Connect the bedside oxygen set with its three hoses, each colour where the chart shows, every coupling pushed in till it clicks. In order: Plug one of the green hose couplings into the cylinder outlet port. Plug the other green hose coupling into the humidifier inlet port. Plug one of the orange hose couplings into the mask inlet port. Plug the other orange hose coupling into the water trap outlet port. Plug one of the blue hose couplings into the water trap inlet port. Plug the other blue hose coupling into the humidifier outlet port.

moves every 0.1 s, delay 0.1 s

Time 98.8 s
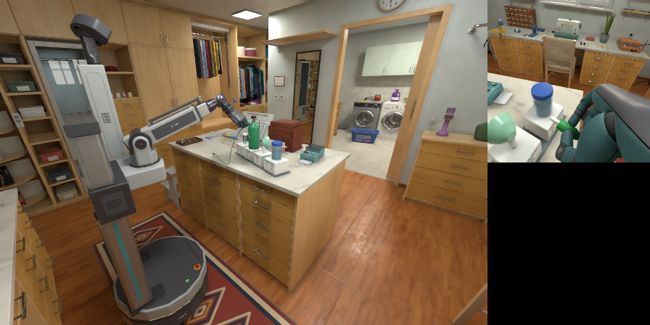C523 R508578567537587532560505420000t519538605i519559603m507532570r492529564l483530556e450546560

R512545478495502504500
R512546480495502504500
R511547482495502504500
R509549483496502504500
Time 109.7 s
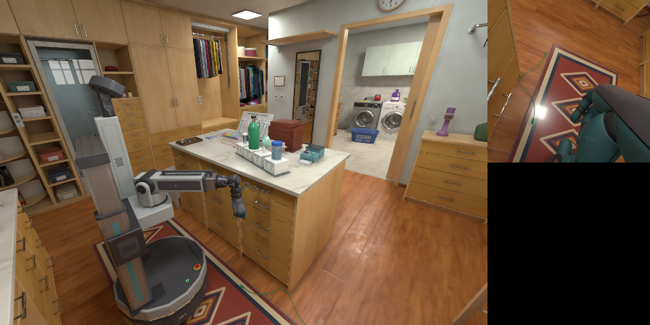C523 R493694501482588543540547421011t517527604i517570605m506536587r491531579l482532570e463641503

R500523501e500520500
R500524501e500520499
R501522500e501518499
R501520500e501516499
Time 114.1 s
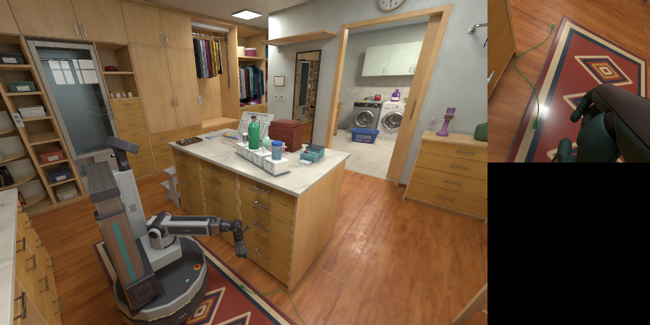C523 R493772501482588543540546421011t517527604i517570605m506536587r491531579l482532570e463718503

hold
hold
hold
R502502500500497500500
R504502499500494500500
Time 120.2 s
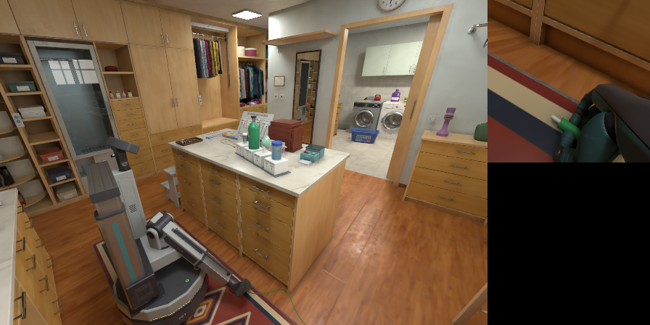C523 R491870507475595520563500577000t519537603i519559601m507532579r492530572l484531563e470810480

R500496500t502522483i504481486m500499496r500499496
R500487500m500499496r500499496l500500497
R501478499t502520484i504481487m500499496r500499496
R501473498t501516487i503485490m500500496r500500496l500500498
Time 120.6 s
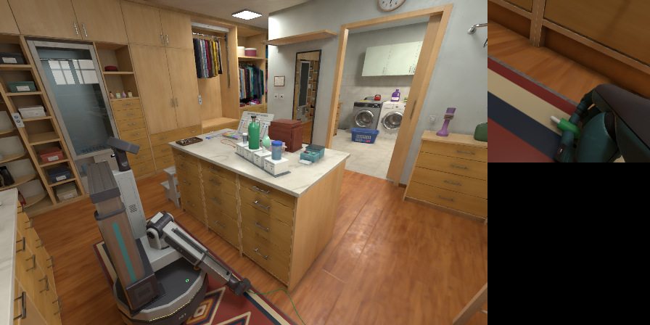C523 R491865507475595520563500577000t519538603i519560602m507531575r492528568l484530559e469805480

R500469495500501501500t501512491i502489494m500499496r500500496l500500497
R500467492501502501500t500508494i501492496m500500497r500500496
R501464489501503501500t501509493i502491495m500501498l500501499
R502462486502505502500t501512491i502488493r500501498
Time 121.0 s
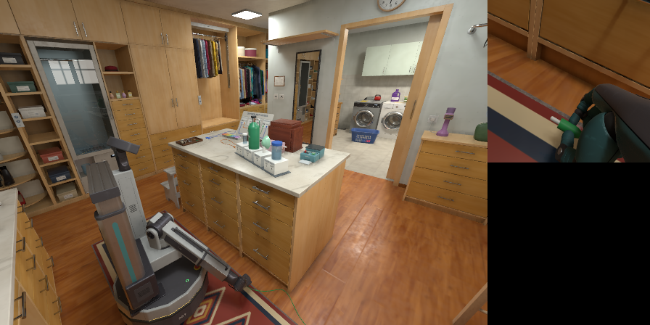C523 R491851504475594521565500576000t518537603i519561603m507531570r492528564l483530555e468792477

R502459482503507504500t502514490i503485491l501501501
R502458480504508505500t502517488i504483488
R502458480506509506500t502519486i504481486l501500502
R501459481507510507500t503521484i505480484
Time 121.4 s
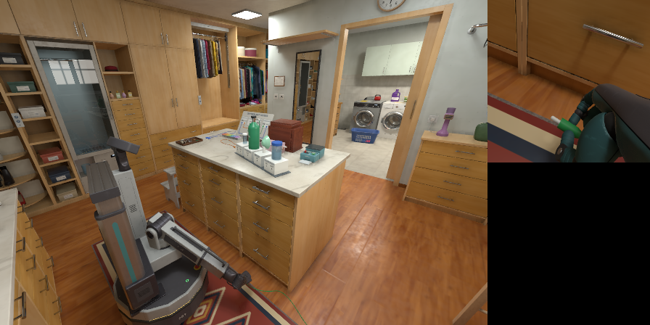C523 R492832496472592529573500568000t518537602i519560603m507532569r492529564l483531555e467777468

R501459481508511507500
R501459482509512507500t503525481i505477483l500500501
R502460484510512507500
R502461485510512508500
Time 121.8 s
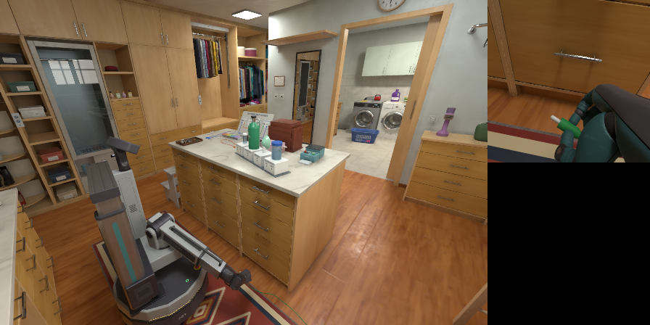C523 R491813489471584545584500555000t519537603i519560602m507532570r492529564l483531556e464765459

R501461486512512508500
R501461487513512507500
R501461488513512506500
R501461490514512506500
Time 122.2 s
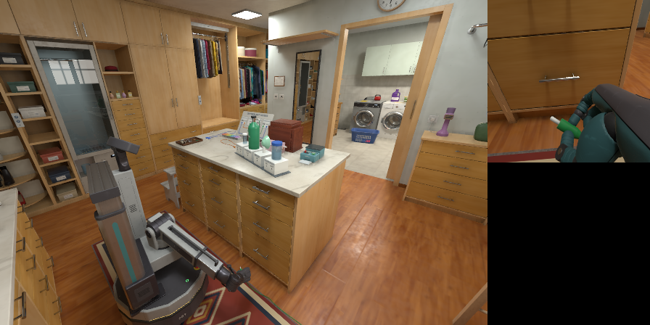C523 R492795484473572564592500539000t518537603i519560603m507532570r492529564l483531556e460756451

R501461491515511506500
R501462491515511505500t504526479
R501461492515511504500
R501461493516511504500
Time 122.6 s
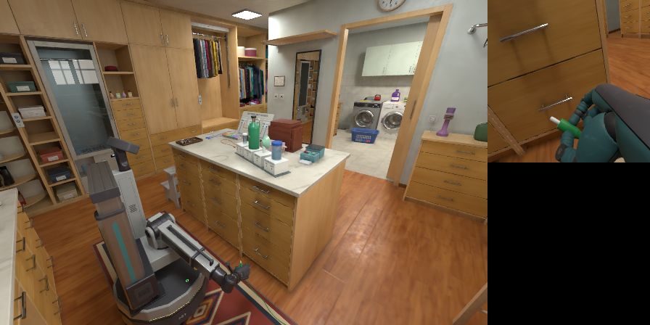C523 R492776480481555582597500522000t518537603i519560603m507532570r492529564l483531556e455748445

R501460494517509503500
R500459494517508503500
R501458495517508503500
R501459496516507502500
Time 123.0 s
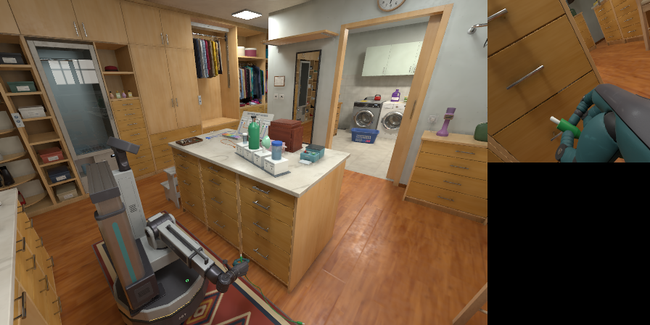C523 R492757478491533594600500509000t518537603i519560603m507532570r492529564l483531556e450741443

R501461496515505501500
R501463496514503501500
R501465497513502501500
R501467498512501500500
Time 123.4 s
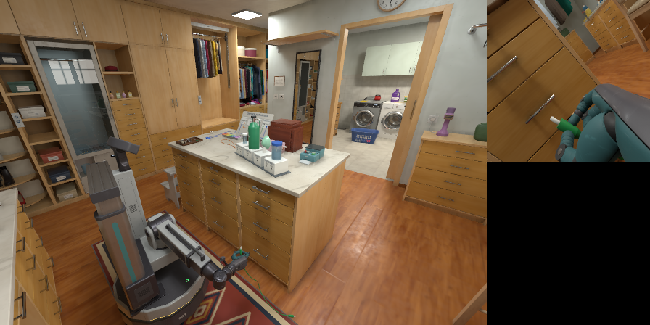C523 R492739476497513599600501503000t518537603i519560603m507532570r492529564l483531556e447735442

R501469499511500500500
R501471499510500501500
R501471499509500501500
R501471499508500500500
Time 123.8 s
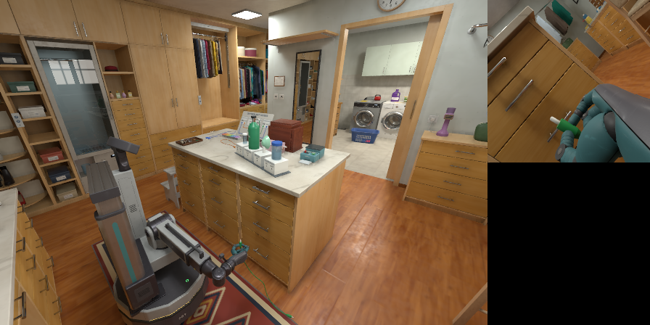C523 R493725476498498600600501502000t518537603i519560603m507532570r492529564l483531556e447729441

R501471499508500500500
R501471499507500500500
R501470499506500500500
R500470499506500500500
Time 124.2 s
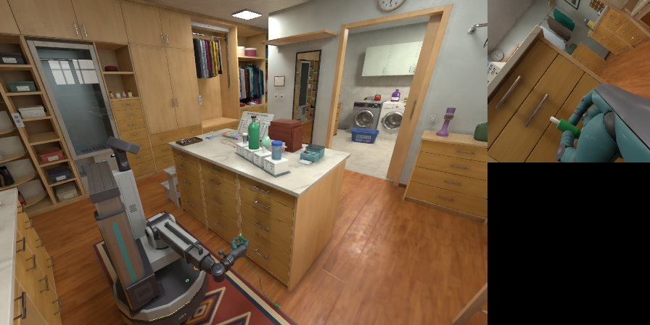C523 R493711475498487599600500502000t518537603i519560603m507532570r492529564l483531556e448722441

R500469499505500501500
R501467500504500501500
R501462500503500500500
R500458500503500500500
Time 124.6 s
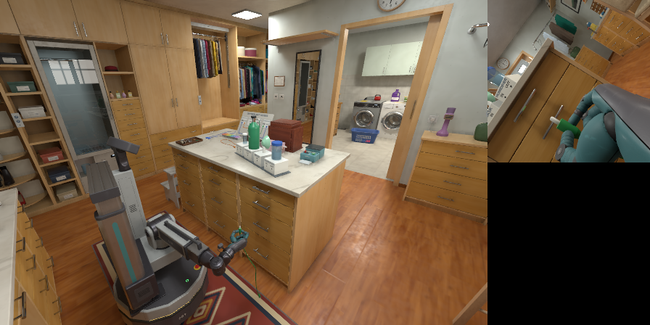C523 R493696474498481598600501503000t518537603i519560603m507532570r492529564l483531556e448711441

R500454499
R501451499
R501448500
R501447500
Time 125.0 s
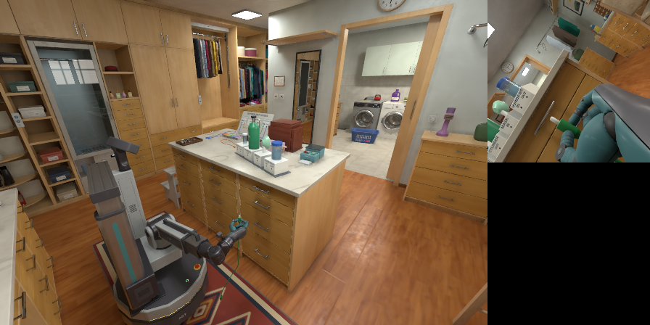C523 R493674474498480598600501502000t518537604i519560603m507532570r492529564l483531556e448693441

R501447500
R501448500
R501447500
R501448500
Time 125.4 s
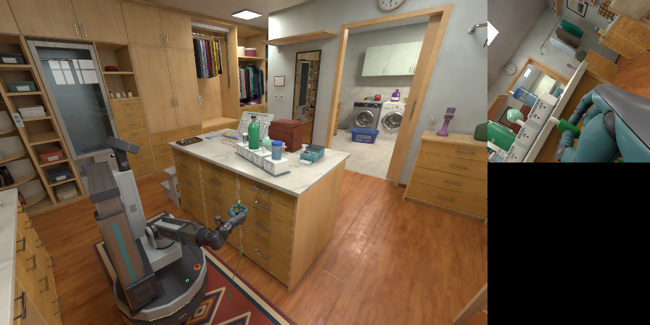C523 R493651474498480598600501502000t518537604i519560603m507532570r492529564l483531556e450673440

R500450501
R500455501
R501466501
R501478500
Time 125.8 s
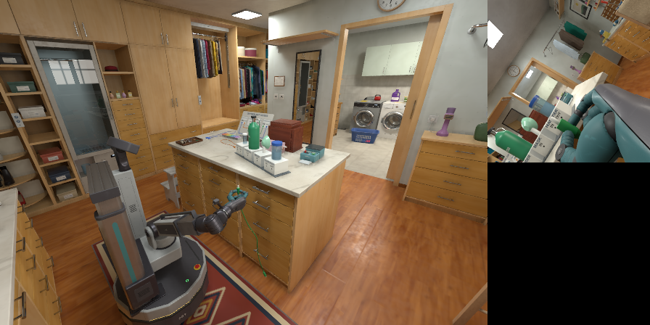C523 R493629474498480598600501502000t518537604i519560603m507532570r492529564l483531556e451656439

R501486501
R501491501t503523482i504481487
R501494501t502519486i503484491m500500499r500499497l500500499
R500494501t502515489i502488494
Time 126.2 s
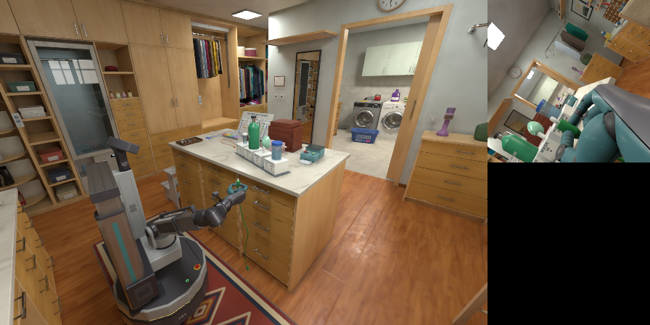C523 R493623474498479598600501502000t518537604i519560603m507532569r492529564l483531556e451651439

Rt502513491i502490495r499500498
Ri502489494l501500501
R501501501
hold
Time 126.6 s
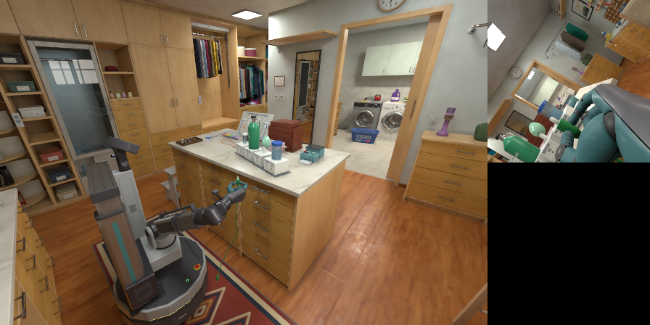C523 R493622474498479598600501502000t518537603i519561604m507532569r492528562l483531555e451651439

hold
R500501501
hold
Rm500501501r500501500l501500502
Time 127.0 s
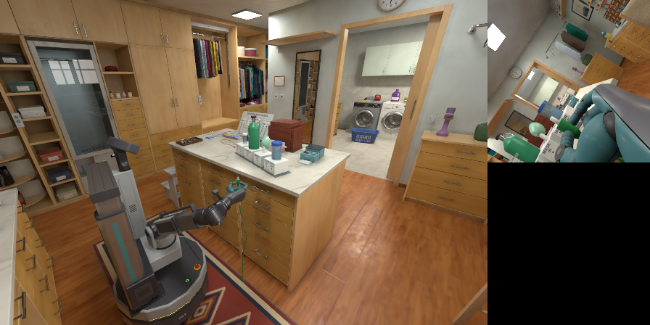C523 R493622474498479598600501502000t518537603i519561604m507532569r492529562l483531555e451651439

R500501502
hold
R500501501
hold
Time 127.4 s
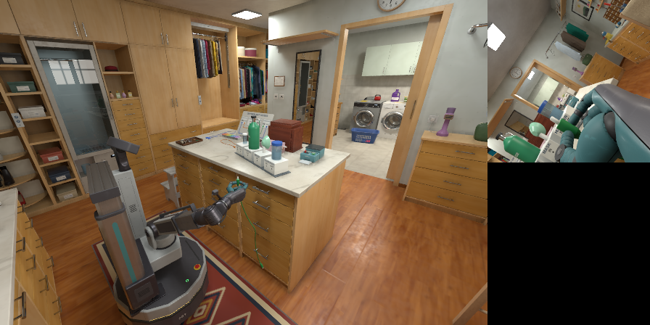C523 R493622474498479598600501502000t518537603i519561604m507533570r492529564l483531556e451650439

hold
hold
R501499501
R501496501e501493499
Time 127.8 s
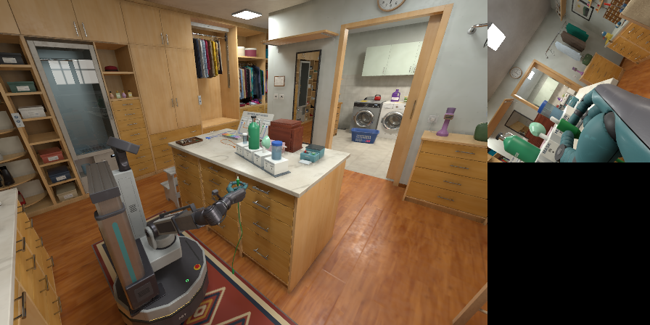C523 R493621474498479598600501502000t518537603i519561604m507533570r492529564l483531556e451650439

R500492501e500489499
R500489501e500486500
R500487501e500484499
R500483501e501481499
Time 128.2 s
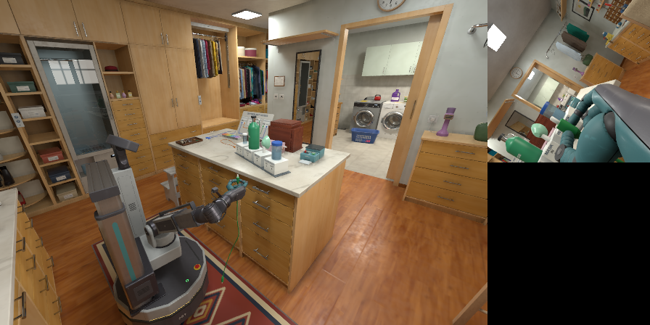C523 R493617474498479598600501502000t518537603i519561604m507533570r492529564l483531556e451645439

R501480501e500476500
R501478501e501475500
R500479502e500476500
R500480501e500477500
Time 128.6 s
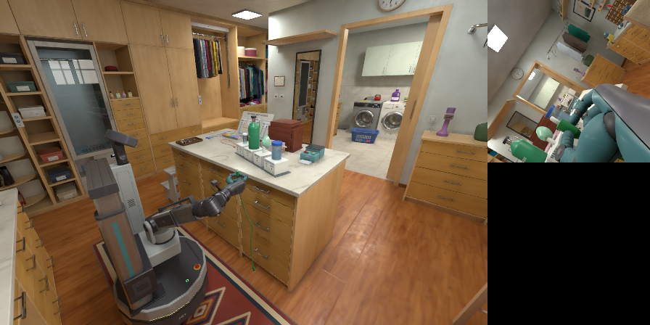C523 R493607474498479598600501502000t518537603i519561604m507533570r492529564l483531556e451635439

R501481501e501478499
R501480501e501477499
R500479501e500476500
R500483501e500480499
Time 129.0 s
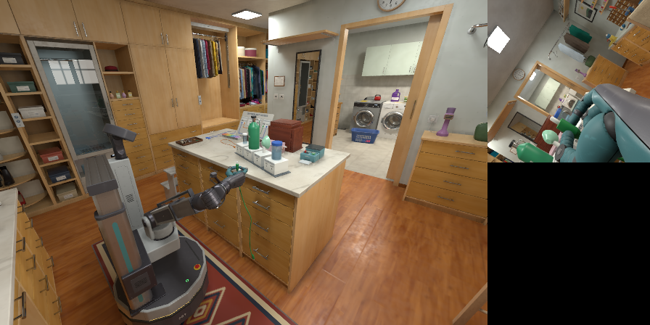C523 R493598474498479598600501502000t518537603i519561604m507533570r492529564l483531556e451626439

R501483501t501513493i502488493e500479500
R501482501e501479499
R500481501e499477499
R500480501e500477500
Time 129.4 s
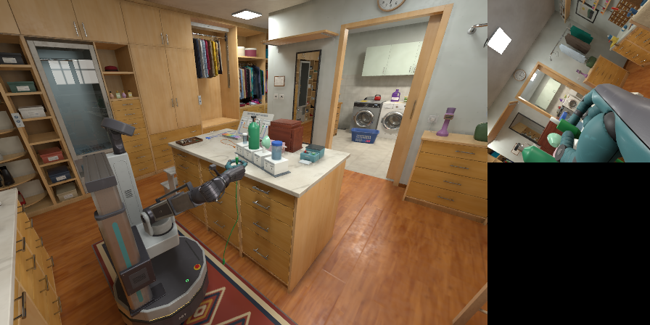C523 R493590474498479598600501502000t518537603i518560604m507533570r492529564l483531556e451618439

R501482502e501479500
R501482502e500478500
R500479501e500476500
R500481501e500478499
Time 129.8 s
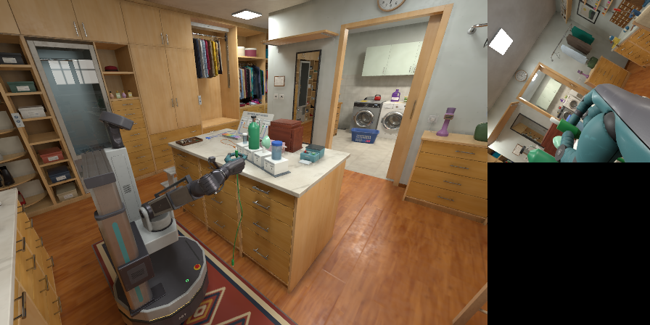C523 R493581474498479598600501502000t518537603i519560604m507533570r492529564l483531556e451608439

R500481501e500478500
R501484501e501481499
R501483501e500479500
R501483502e501480500
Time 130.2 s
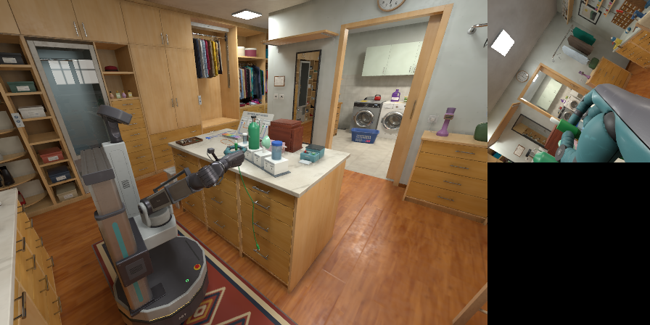C523 R493572474498479598600501502000t518537603i519560604m507533570r492529564l483531556e451600439

R500482502e500479500
R500480501e500477499
R500479501e500475499
R501478501e501475499
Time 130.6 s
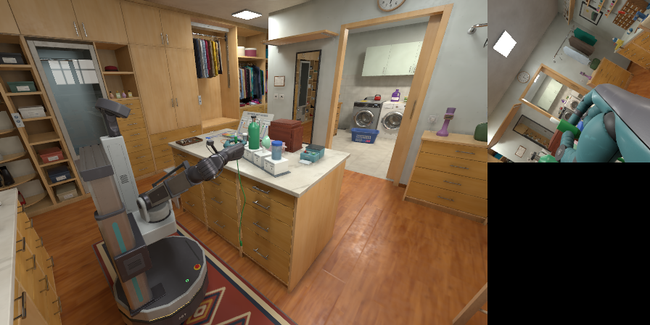C523 R493563474498479598600501502000t518537603i519560604m507533570r492529564l483531556e451591439

R501478501e501475499
R500479501e500475499
R500479502e500476500
R501478502e500474499
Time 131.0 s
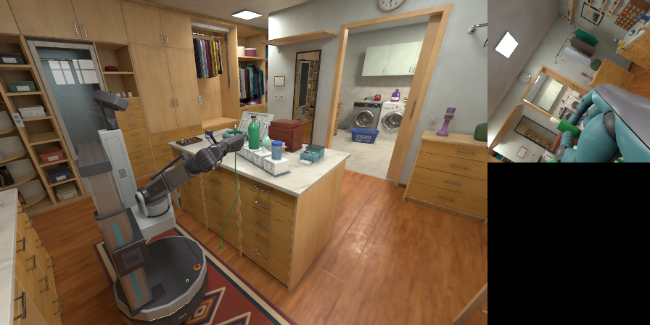C523 R493553474498479598600501502000t518537603i519560604m507533570r492529564l483531556e451581439

R501479501e500475499
R500479501e500476499
R500478501e500475500
R501480502e500477499
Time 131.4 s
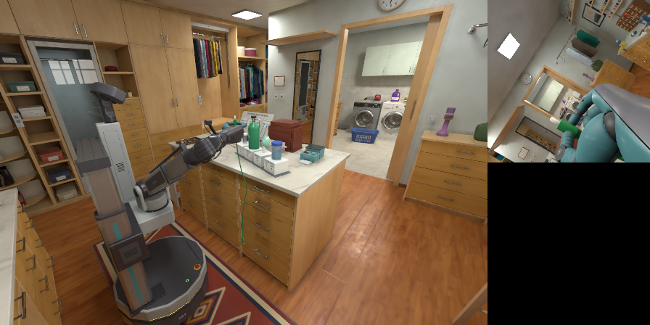C523 R493543474498479598600501502000t518537603i519560604m507533570r492529564l483531556e451571439

R501483502e500479500
R501481501e500478499
R500482501e500479499
R500483501e499479499
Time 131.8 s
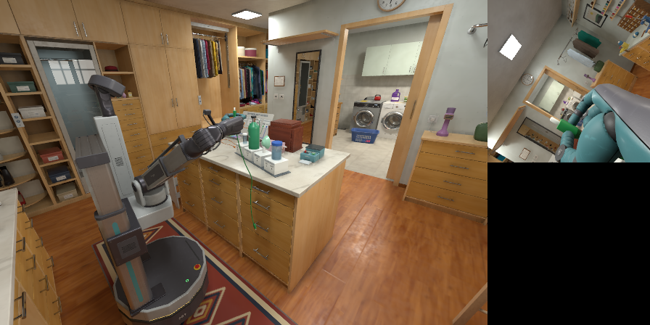C523 R493535474498479598600501502000t518537603i519560604m507533570r492529564l483531556e451563439

R501481502e500478499
R501481502e500477500
R500483501e499479499
R500486501e500483499
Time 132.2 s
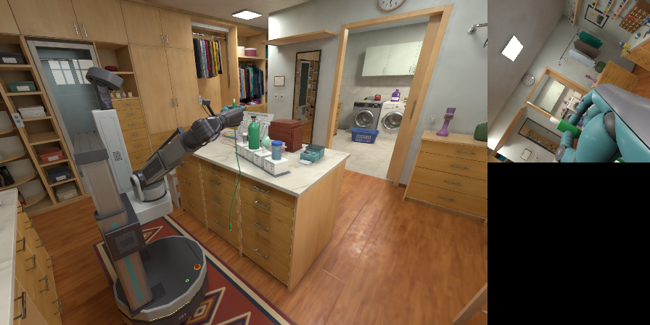C523 R493526474498479598600501502000t518537603i519560604m507533570r492529564l483531556e451554439

R501489502e501486500
R501493502
R501496501e500492499
R500498501
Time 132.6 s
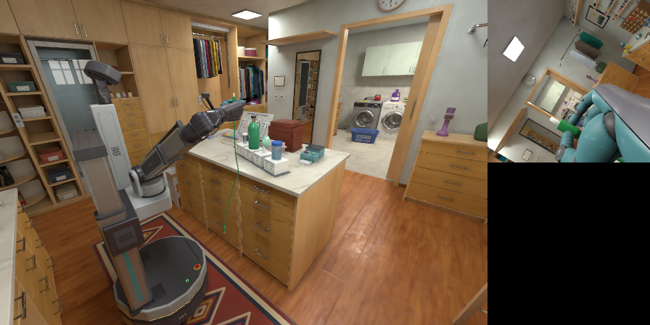C523 R493522474498479598600501502000t518537603i519560604m507533570r492529564l483531556e451551439

hold
hold
hold
hold
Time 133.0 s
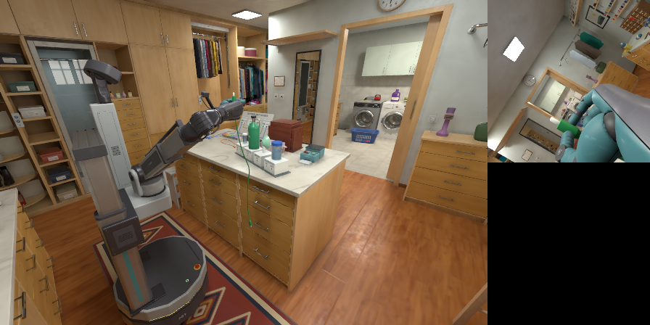C523 R493522474498479598600501502000t518537603i519560604m507533570r492529564l483531556e451550439

R501499502t503513493i503488492
R501495502e500492499
R501490501e501487499
R500485501e500482499
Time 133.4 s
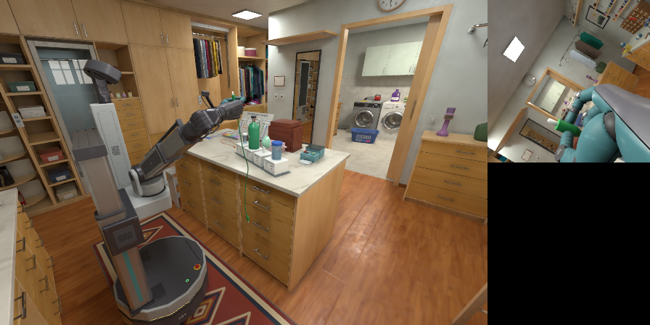C523 R493520474498479598600501502000t518536604i526558603m507533570r492529564l483531556e451548439

R500480502e500477500
R501476502t504514491i495489493e500472499
R501472501e501470499
R501478501e501475499
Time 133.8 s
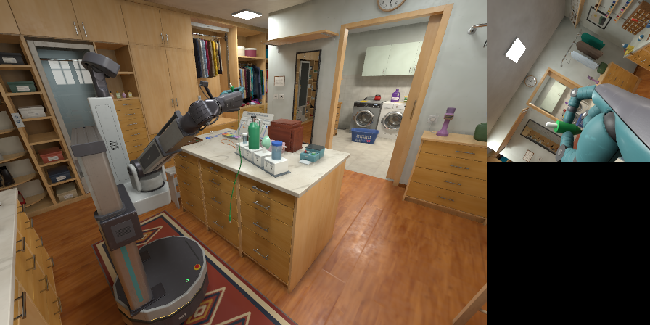C523 R493510474498479598600501502000t518537604i521559603m507533570r492529564l483531556e451537439

R500481502i502490495e500478500
R500480502e500477500
R501479501e501476499
R501478501e501475499
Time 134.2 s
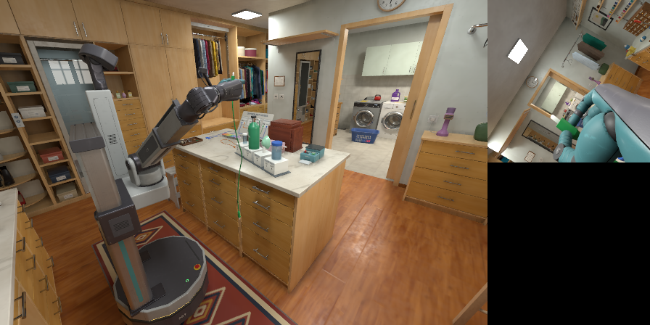C523 R493500474498479598600501502000t520537604i519560603m507533570r492529564l483531556e451528439

R501479502e500475500
R500479502e500476500
R500478501e500475499
R501479501e500476499
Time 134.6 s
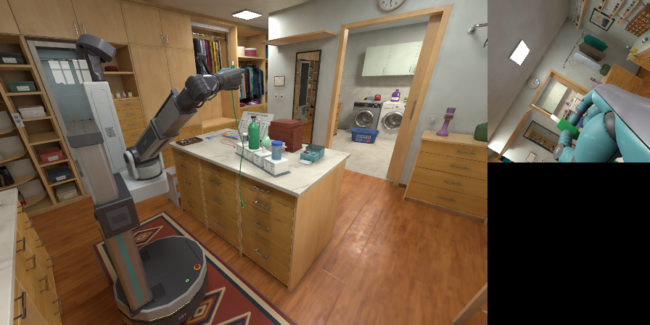C523 R493490474498479598600501502000t520537604i519560604m507533570r492529564l483531556e451518439

R501485502e501482499
R501485502e500481500
R501481502e500478499
R500479502e500476499
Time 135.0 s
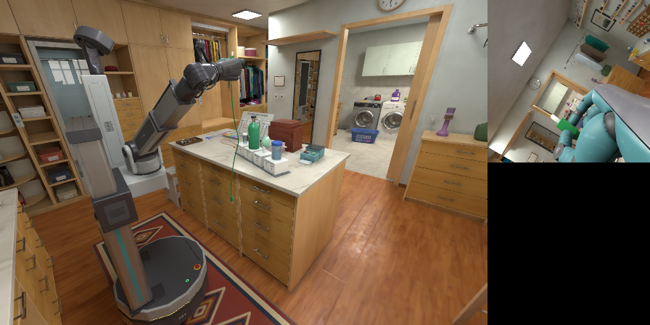C523 R493482474498479598600501502000t520537604i519560604m507533570r492529564l483531556e451510439

R500479502e500476499
R501482501e500478499
R501487501e500483499
R501493502e500489500
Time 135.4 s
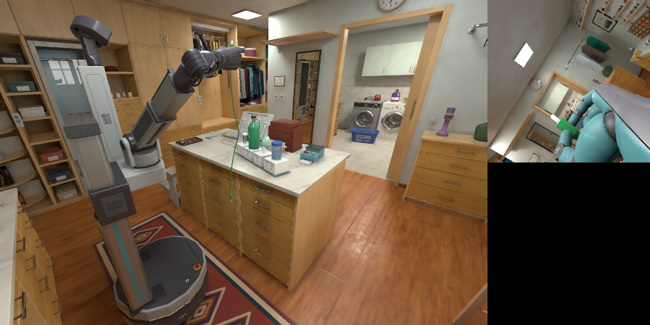C523 R493473474498479598600501502000t520537604i519560604m507533570r492529564l483531556e451501439

Rt500513492i502489493
hold
hold
hold
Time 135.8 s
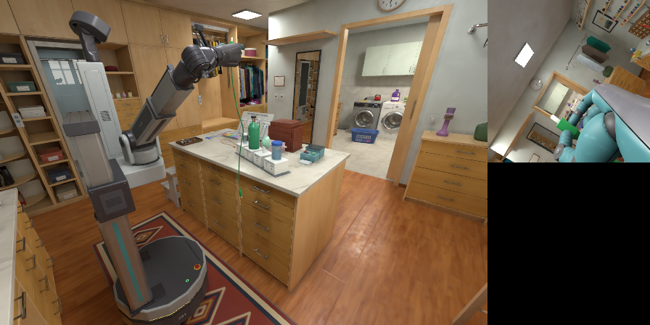C523 R493472474498479598600501502000t520537603i519560604m507533570r492529564l483531556e451501439

hold
R500500503
R500499505
R500499508500499500500
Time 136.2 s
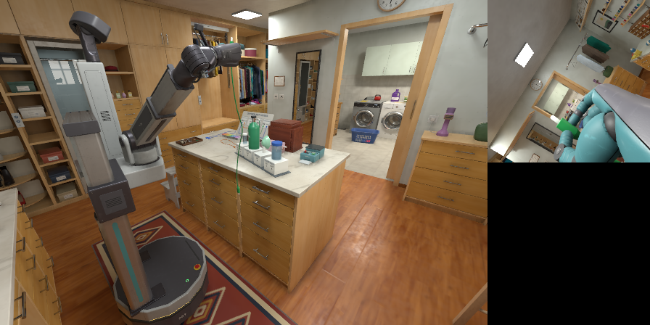C523 R493472474498479598600501502000t520537603i519560604m507533570r492529564l483531556e451500439

R501498510501498500500
R501497514
R500496517501498500500
R499495521501498500500
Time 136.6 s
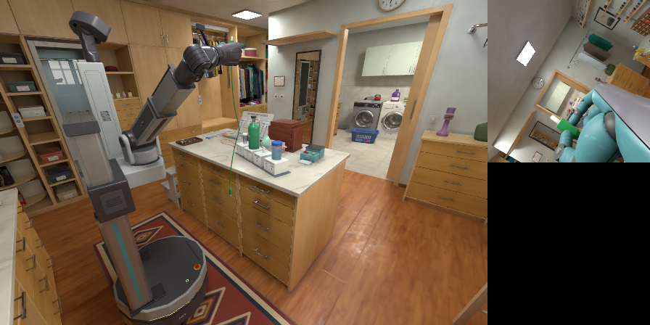C523 R493470479496478597600501504000t520537603i519560604m507533570r492529564l483531556e452500444

R500494524502497500500
R500492527502497500500
R500491531502496500500
R499491534502496500500
